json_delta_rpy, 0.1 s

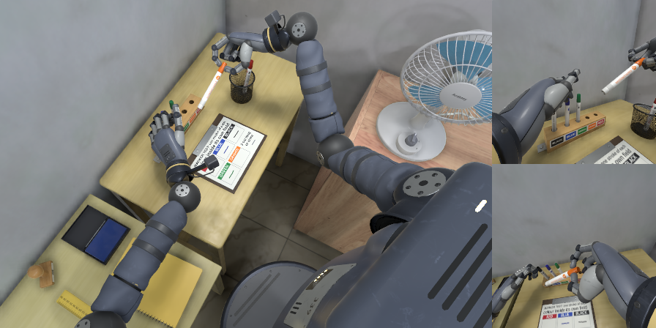R 620 -271 239, 6 77 -64, 100 -8 1, 1, tips 15 34 107, 25 56 109, 7 45 63, -10 43 56, -22 42 51. L 619 -117 140, 47 -69 -55, -83 -13 -54, 0, tips 64 -96 80, 23 -70 99, 5 -72 105, -13 -67 100, -30 -60 85. Base. Camera 192 112 869, 28 -34 -90, -72 -70 4

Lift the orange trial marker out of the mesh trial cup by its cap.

{"right": {"position": {"x": -4.7, "y": 9.2, "z": 1.6}, "rotation": {"roll": 3.5, "pitch": -0.6, "yaw": -0.1}, "grip": 0.00, "index": {"index_x": 0.2, "index_y": -1.2, "index_z": -1.3}}}
